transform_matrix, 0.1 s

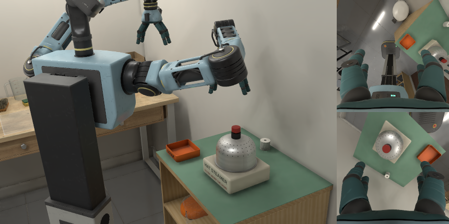R 324 -427 357, -2 -8 -100, 8 99 -9, 112, tips 19 -66 131, 19 66 131, -19 66 131, -19 -66 131. L 473 -46 495, 0 0 -100, 0 -100 0, 112, tips 19 66 131, 19 -66 131, -19 -66 131, -19 66 131. Base. Camera -893 -774 813, 82 41 -39, 42 -91 -6
right matrix: -0.997 0.077 -0.022 0.324 0.078 0.993 -0.084 -0.427 0.015 -0.086 -0.996 0.357; gripper: 0.112; thumb: 0.019 -0.066 0.131; index: 0.019 0.066 0.131; middle: -0.019 0.066 0.131; ring: -0.019 -0.066 0.131
left matrix: 1.000 0.001 -0.003 0.473 0.001 -1.000 0.001 -0.046 -0.003 -0.001 -1.000 0.495; gripper: 0.112; thumb: 0.019 0.066 0.131; index: 0.019 -0.066 0.131; middle: -0.019 -0.066 0.131; ring: -0.019 0.066 0.131
base: 0.000 0.000 0.000

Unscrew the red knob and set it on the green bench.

right matrix: -0.984 0.177 -0.014 0.302 0.177 0.983 -0.045 -0.460 0.006 -0.046 -0.999 0.347
left matrix: 1.000 0.001 -0.001 0.473 0.001 -1.000 0.001 -0.046 -0.001 -0.001 -1.000 0.495
